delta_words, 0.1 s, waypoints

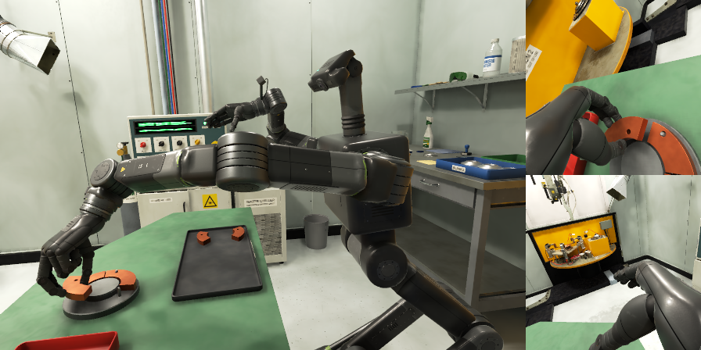R -152 33 1039, -59 59 -55, -79 -27 56, 96, tips 15 -12 123, 21 106 124, 4 106 125, -13 107 122, -28 104 102. L -390 316 521, 8 99 -14, 67 5 74, 24, tips 14 -27 125, 24 -65 126, 6 -66 125, -10 -42 56, -22 -42 51. Base. Camera 371, -1 21 98, 100 4 0

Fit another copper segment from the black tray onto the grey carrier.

R right 0 tipaway 0 L down 5 tipaway 1 close 15t502482495i498511497m500508497r500500500l501501501 B500500500
